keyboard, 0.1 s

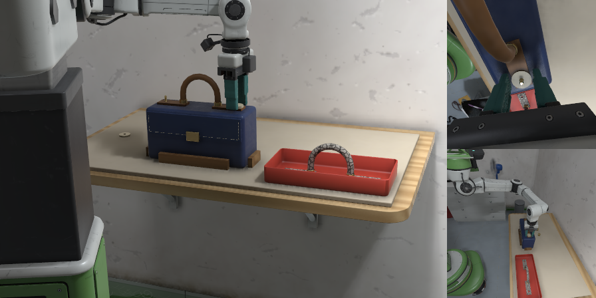R 21 430 1616, 0 100 0, 48 0 88, 38. Base. Camera 595, -1 32 95, 100 3 0

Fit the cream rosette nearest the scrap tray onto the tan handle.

> z8
